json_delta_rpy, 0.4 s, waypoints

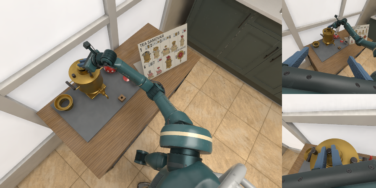R 581 -533 311, 82 -9 -56, -11 -99 -1, 14. L 378 44 572, 29 -83 -48, -96 -26 -12, 110. Base. Camera 240 -121 971, -1 -41 -91, -98 -16 8

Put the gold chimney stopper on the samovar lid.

{"right": {"position": {"x": -0.1, "y": -0.2, "z": -14.8}, "rotation": {"roll": 0.1, "pitch": -0.5, "yaw": -0.5}, "grip": 0.06}, "left": {"position": {"x": -0.2, "y": 0.1, "z": -0.3}}, "base": {"forward": -0.2, "left": 0.2, "turn_left": 0.0}}
